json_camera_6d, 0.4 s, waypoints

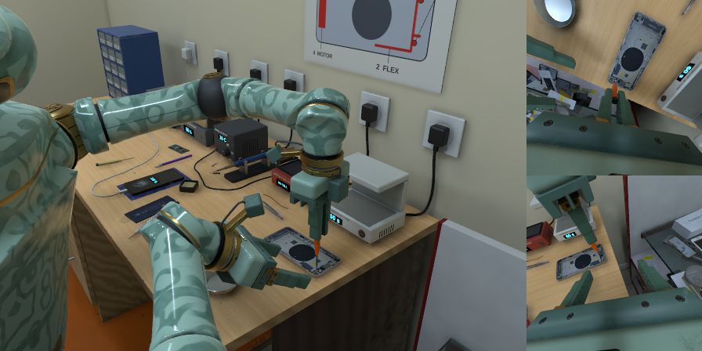R 38 145 693, 74 31 60, 47 39 -79, 80. L 98 96 755, 2 89 45, 65 -36 67, 10. Base. Camera 529, -2 -89 -46
{"right": {"position": [0.038, 0.145, 0.693], "rotation": [0.476, -0.868, -0.142, 0.475, 0.390, -0.789], "gripper": 0.080}, "left": {"position": [0.098, 0.096, 0.755], "rotation": [-0.762, -0.278, 0.585, 0.647, -0.361, 0.671], "gripper": 0.010}, "base": [0.000, 0.000, 0.000]}

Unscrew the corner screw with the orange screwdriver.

{"right": {"position": [0.037, 0.145, 0.693], "rotation": [0.480, -0.865, -0.144, 0.472, 0.394, -0.789], "gripper": 0.080}, "left": {"position": [0.098, 0.093, 0.753], "rotation": [-0.536, -0.373, 0.757, 0.844, -0.260, 0.469], "gripper": 0.001}, "base": [0.000, 0.000, -0.001]}
